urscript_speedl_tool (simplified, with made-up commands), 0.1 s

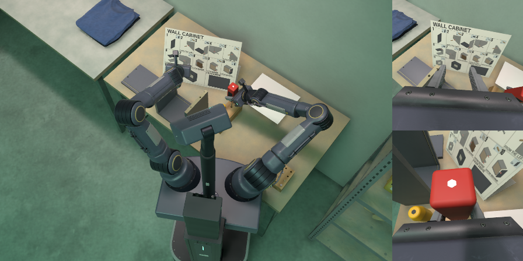R 105 1743 1078, -57 66 49, 65 0 76, 42. L -130 1547 1127, 11 65 76, 99 0 -15, 50. Base. Camera 1924, -4 89 45, 100 4 0

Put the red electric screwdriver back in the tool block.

right: speedl(in_tool([-0.011, 0.000, 0.011, 0.00, 0.00, 0.00]), a=5)
right: rq_move(181)
left: speedl(in_tool([0.000, 0.000, 0.000, 0.00, 0.00, 0.00]), a=5)
left: rq_move(139)
set_base([0.000, 0.000, 0.00])
